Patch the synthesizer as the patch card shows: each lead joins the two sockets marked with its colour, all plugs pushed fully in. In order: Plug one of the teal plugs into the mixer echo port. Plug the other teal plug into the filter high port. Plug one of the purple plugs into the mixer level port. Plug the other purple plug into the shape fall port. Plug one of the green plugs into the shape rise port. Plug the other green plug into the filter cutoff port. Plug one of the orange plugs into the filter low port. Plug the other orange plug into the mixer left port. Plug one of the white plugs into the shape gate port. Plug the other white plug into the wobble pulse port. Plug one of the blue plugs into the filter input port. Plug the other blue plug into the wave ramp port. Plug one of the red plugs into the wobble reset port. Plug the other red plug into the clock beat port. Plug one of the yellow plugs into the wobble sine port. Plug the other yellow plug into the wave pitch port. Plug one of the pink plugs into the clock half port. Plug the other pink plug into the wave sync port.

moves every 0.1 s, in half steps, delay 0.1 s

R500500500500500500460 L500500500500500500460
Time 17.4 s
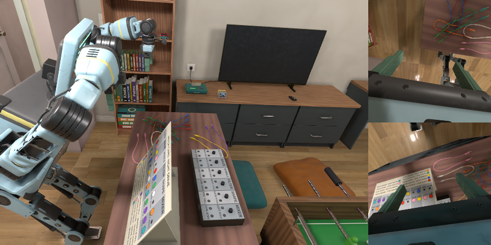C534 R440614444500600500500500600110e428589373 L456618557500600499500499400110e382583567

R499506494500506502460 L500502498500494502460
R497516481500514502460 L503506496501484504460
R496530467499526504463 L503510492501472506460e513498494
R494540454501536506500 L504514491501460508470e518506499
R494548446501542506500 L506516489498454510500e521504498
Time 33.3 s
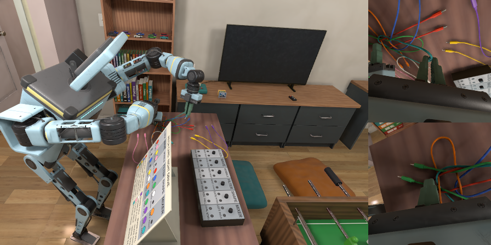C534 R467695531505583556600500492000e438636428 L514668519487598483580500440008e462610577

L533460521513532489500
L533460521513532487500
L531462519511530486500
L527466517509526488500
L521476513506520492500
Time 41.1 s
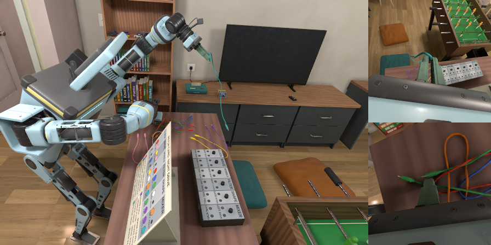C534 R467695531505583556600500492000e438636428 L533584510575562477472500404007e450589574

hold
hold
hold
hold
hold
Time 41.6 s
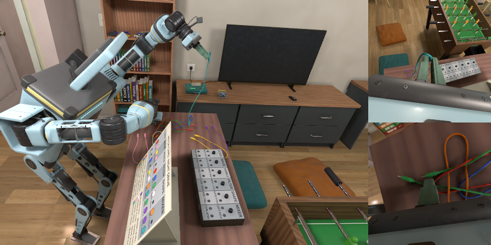C534 R467695531505583556600500492000e438636428 L532584509575562476470500405007e450589574

L502502500
hold
hold
hold
hold
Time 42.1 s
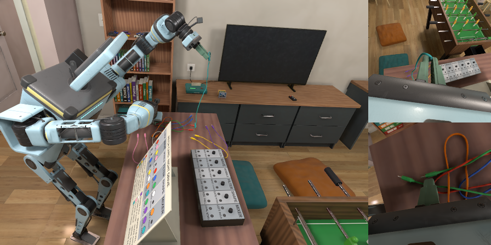C534 R467695531505583556600500492000e438636428 L533584509575562476470500405007e450589574

hold
hold
hold
hold
hold
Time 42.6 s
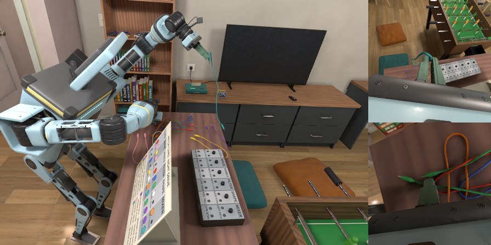C534 R467695531505583556600500492000e438636428 L533584509575562476470500405007e450589574

hold
hold
hold
hold
hold
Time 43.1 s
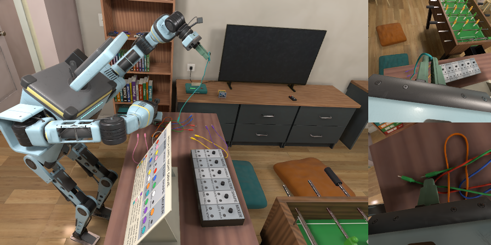C534 R467695531505583556600500492000e438636428 L533584509575562476470500405007e450589574

hold
hold
hold
hold
hold
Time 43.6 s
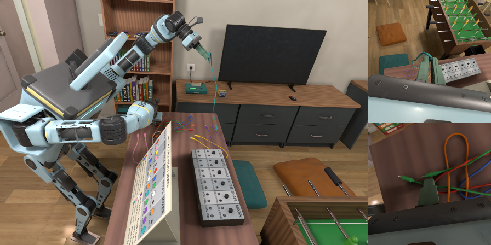C534 R467695531505583556600500492000e438636428 L533584509575562476470500405007e450589574

hold
hold
hold
hold
hold
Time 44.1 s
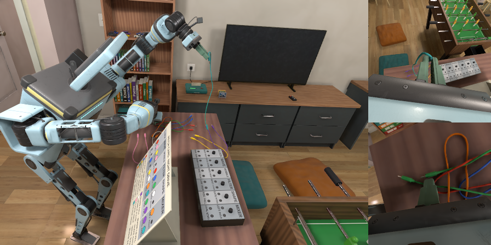C534 R467695531505583556600500492000e438636428 L533584509575562476470500405007e450589574

hold
hold
hold
hold
hold
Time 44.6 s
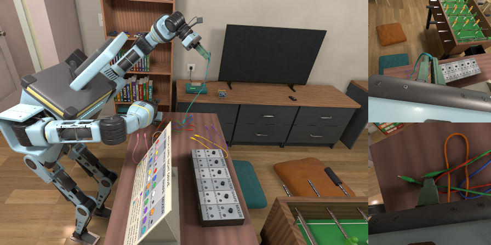C534 R467695531505583556600500492000e438636428 L533584509575562476470500405007e450589574

hold
hold
hold
hold
hold
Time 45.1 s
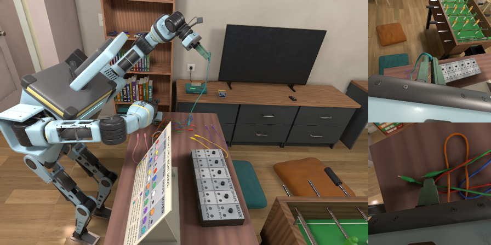C534 R467695531505583556600500492000e438636428 L533584509575562476470500405007e450589574

hold
hold
hold
hold
hold
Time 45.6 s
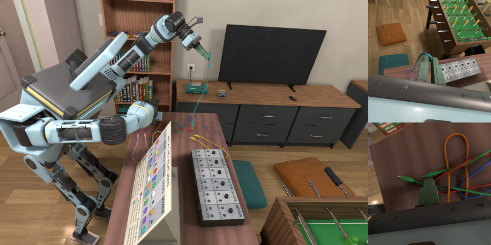C534 R467695531505583556600500492000e438636428 L533584509575562476470500405007e450589574

hold
hold
hold
hold
hold
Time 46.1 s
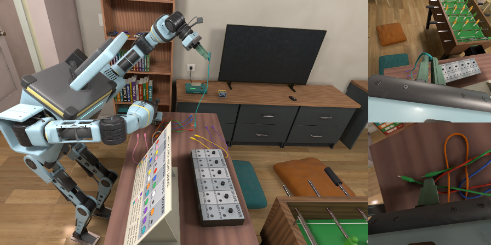C534 R467695531505583556600500492000e438636428 L533584509575562476470500405007e450589574

hold
hold
hold
hold
hold
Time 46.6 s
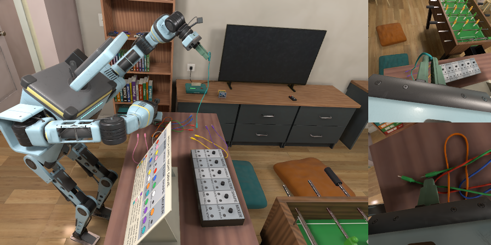C534 R467695531505583556600500492000e438636428 L533584509575562476470500405007e450589574

hold
hold
hold
hold
hold
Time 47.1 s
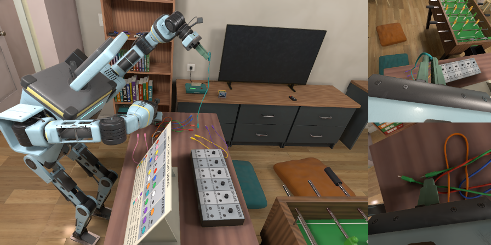C534 R467695531505583556600500492000e438636428 L533584509575562476470500405007e450589574

hold
hold
hold
hold
hold
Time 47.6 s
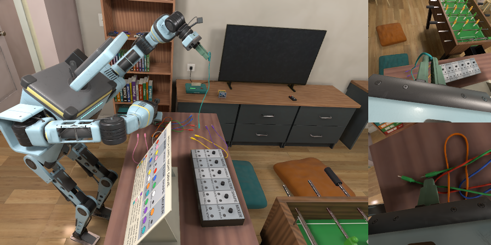C534 R467695531505583556600500492000e438636428 L533584509575562476470500405007e450589574

hold
hold
hold
hold
hold
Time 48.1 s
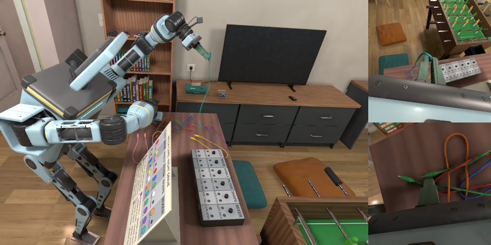C534 R467695531505583556600500492000e438636428 L533584509575562476470500405007e450589574

hold
hold
hold
hold
hold
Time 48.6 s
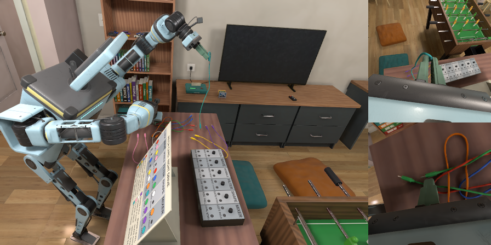C534 R467695531505583556600500492000e438636428 L533584509575562476470500405007e450589574

hold
hold
hold
R500490500 L492502490500506498500
R498470498 L485504475500514496500
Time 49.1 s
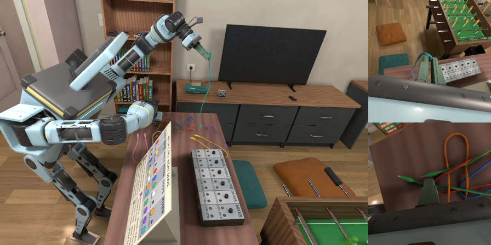C534 R467695531505583556600500492000e438636428 L532584509575562476470500405007e450589574

R489452485 L474504461498520492500e505514514
R475444467500498500500 L464506450496526490500
R460460448500496500500 L460506442494530490500
R451482436498496500500 L459506440494532490500
R447496430498496500500 L459508438492534492500
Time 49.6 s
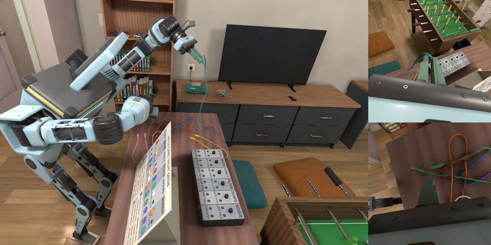C534 R460684522504583556600500493000e437629419 L524585497572554457449501414007e450592578

R445502428498496500500e479476427 L457508440492534492500
R443504425498496500500 L457506440492532492500
R443502427498496502500 L455506440490532492500e514520503
R445504428496496502500 L455506440490532492500e518526501
R447504428496496500500 L456506442490532492500
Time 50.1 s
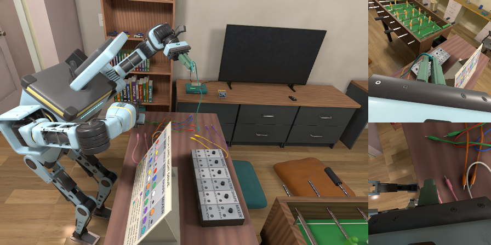C534 R445684502502584555600500496000e431623399 L512587480559544433425500434007e453597580

R445504430498494500500 L458506446490530494500
R445504430498494502500e459494432 L464506452492526496500
R451502434 L472504463494520496500
R456502442498496500500 L479504475494514498500
R464502454 L489500487496508500500
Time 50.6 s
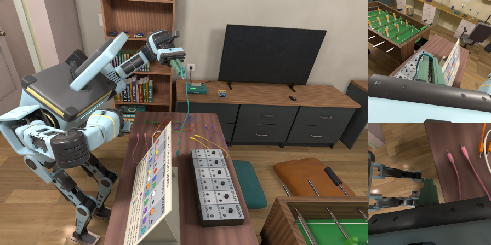C534 R430685483500585553600500500000e420621380 L502588467544536418412500453007e457602579

R475502469498498500500
R489502483 L500500500
hold
hold
R500500502
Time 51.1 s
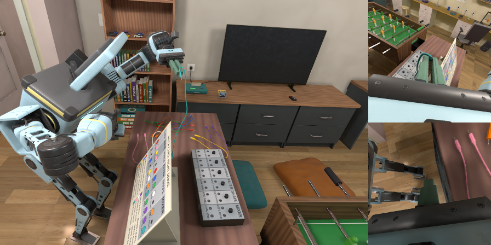C534 R426685477499585553600500502000e414622373 L501588466542535416411500455007e458602578

hold
hold
hold
hold
hold
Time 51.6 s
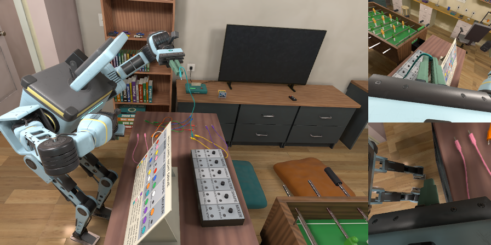C534 R426685477499585552600500502000e414622373 L501588466542535416411500455007e457602578

hold
hold
hold
hold
hold
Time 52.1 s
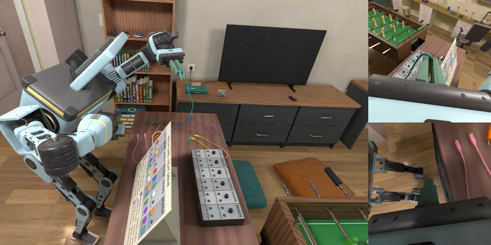C534 R426685477499585552600500502000e414622373 L501588466542535416411500455007e457602578

hold
hold
hold
hold
hold
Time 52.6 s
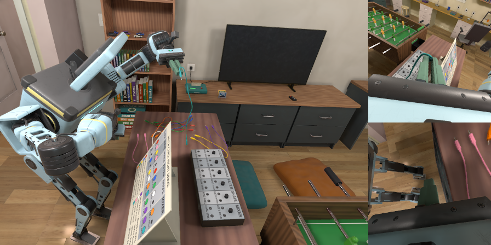C534 R426685477499585552600500502000e414622373 L501588466542535416411500455007e457602578

hold
hold
hold
hold
hold
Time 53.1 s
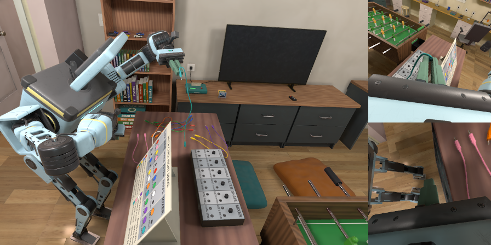C534 R426685477499585552600500502000e414622373 L501588466542535416411500455007e457602578

hold
hold
hold
hold
hold
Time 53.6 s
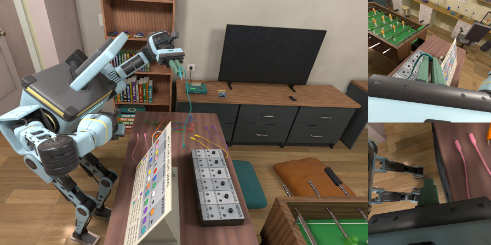C534 R426685477499585552600500502000e414622373 L501588466542535416411500455007e457602578

hold
hold
hold
hold
hold
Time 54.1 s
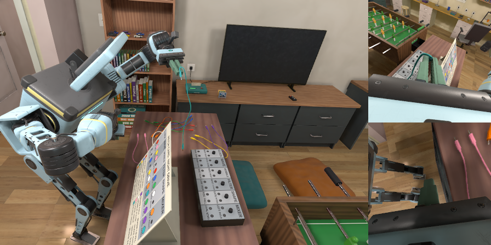C534 R426685477499585553600500502000e414622373 L501588466542535416411500455007e457602578

hold
hold
hold
hold
hold
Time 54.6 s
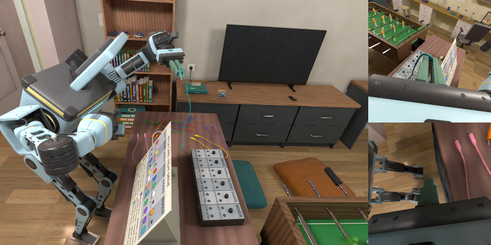C534 R426685477499585552600500502000e414622373 L501588466542535416411500455007e458602578

hold
hold
hold
hold
hold
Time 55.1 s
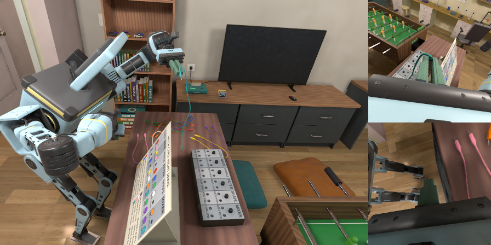C534 R426685477499585552600500502000e414622373 L501588466542535416411500455007e457602578

hold
hold
hold
hold
hold
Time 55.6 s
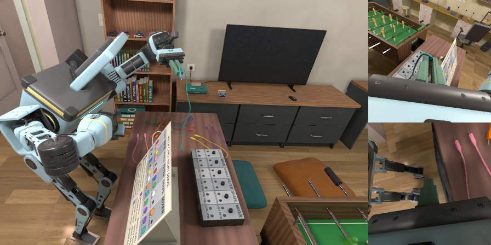C534 R426685477499585552600500502000e414622373 L501588466542535416411500455007e458602578

hold
hold
hold
hold
hold
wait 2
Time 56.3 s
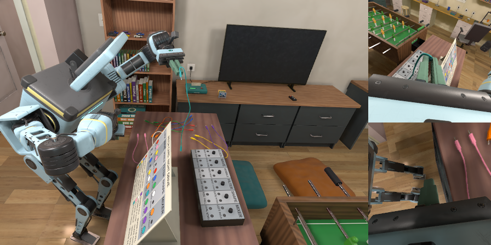C534 R426685477499585552600500502000e414622373 L501588466542535416411500455007e457602578

L500502502 B500500499
L500502506 B501499498
L502500510500498500500 B501499497
L501500514 B501499495
L499500518500498500500 B502499493
L499498522500496500500 B502498492
